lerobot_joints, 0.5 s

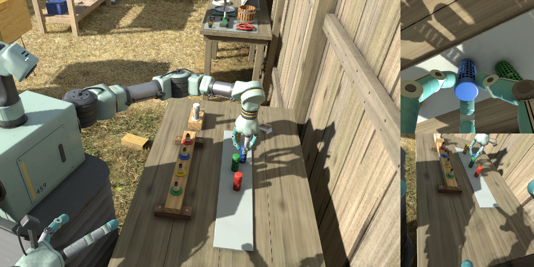R joints 39 53 0 131 -88 90 -124, 362 -162 280, 15 92 -35, 97 -20 -12, 142, tips 0 -82 147, 71 41 147, -71 41 147. L joints 82 63 -74 71 -137 120 -102, 513 526 74, 0 0 -100, 36 -93 0, 24, tips 0 19 147, 18 -11 147, -17 -10 147. Torso joints 353. Base. Camera 711 -477 877, -29 75 -59, 92 38 4
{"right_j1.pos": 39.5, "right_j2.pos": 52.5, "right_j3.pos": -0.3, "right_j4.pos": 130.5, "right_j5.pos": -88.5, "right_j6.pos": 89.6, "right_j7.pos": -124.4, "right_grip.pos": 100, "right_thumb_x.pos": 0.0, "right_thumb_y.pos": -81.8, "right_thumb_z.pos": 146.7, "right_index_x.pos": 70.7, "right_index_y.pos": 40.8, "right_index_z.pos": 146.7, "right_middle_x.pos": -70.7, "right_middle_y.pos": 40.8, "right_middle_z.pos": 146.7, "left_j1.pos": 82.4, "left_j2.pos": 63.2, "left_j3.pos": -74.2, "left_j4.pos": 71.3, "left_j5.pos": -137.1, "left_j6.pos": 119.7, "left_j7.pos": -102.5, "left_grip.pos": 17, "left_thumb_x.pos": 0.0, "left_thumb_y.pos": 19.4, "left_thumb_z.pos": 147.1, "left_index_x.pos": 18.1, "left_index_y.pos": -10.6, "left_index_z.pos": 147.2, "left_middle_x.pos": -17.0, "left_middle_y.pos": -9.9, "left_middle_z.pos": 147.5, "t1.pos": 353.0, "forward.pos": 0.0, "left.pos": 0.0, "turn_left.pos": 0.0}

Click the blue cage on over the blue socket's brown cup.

{"right_j1.pos": 39.5, "right_j2.pos": 52.6, "right_j3.pos": -0.2, "right_j4.pos": 130.5, "right_j5.pos": -88.4, "right_j6.pos": 89.7, "right_j7.pos": -124.4, "right_grip.pos": 100, "right_thumb_x.pos": 0.0, "right_thumb_y.pos": -81.8, "right_thumb_z.pos": 146.7, "right_index_x.pos": 70.7, "right_index_y.pos": 40.8, "right_index_z.pos": 146.8, "right_middle_x.pos": -70.7, "right_middle_y.pos": 40.8, "right_middle_z.pos": 146.8, "left_j1.pos": 84.5, "left_j2.pos": 63.3, "left_j3.pos": -75.1, "left_j4.pos": 71.4, "left_j5.pos": -137.6, "left_j6.pos": 121.7, "left_j7.pos": -103.4, "left_grip.pos": 4, "left_thumb_x.pos": 0.0, "left_thumb_y.pos": -4.0, "left_thumb_z.pos": 133.8, "left_index_x.pos": -10.2, "left_index_y.pos": 5.4, "left_index_z.pos": 127.5, "left_middle_x.pos": 12.4, "left_middle_y.pos": 7.4, "left_middle_z.pos": 126.2, "t1.pos": 353.0, "forward.pos": 0.1, "left.pos": 0.0, "turn_left.pos": 0.0}
